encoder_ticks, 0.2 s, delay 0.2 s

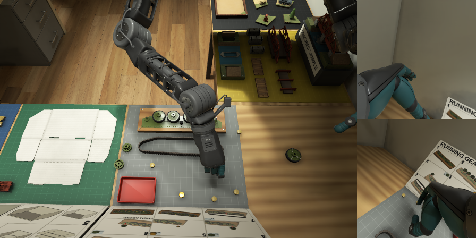R joints 52 22 -54 77 37 -61 32, 678 -77 76, 2 10 -99, 97 24 4, 17, tips 16 23 106, 17 68 108, 7 44 74, -10 40 66. L joints 57 21 -29 90 15 -72 86, 751 164 371, 59 -51 -63, -73 -67 -15, 96, tips 15 12 123, 21 -106 124, 4 -106 125, -13 -107 122. Torso joints 496. Base. Camera 926 -165 748, -52 -3 -86, -2 100 -2
2640,2299,1437,2928,2466,1349,2407,17,16,23,106,17,68,108,7,44,74,-10,40,66,2693,2291,1713,3077,2214,1224,3024,96,15,12,123,21,-106,124,4,-106,125,-13,-107,122,496,0,0,2048

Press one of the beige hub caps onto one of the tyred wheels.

2731,2100,1396,2576,2463,1479,2264,14,17,26,106,17,67,107,7,44,73,-10,41,66,2693,2291,1713,3077,2214,1224,3023,96,15,12,123,21,-106,124,4,-106,125,-13,-107,122,496,0,0,2048
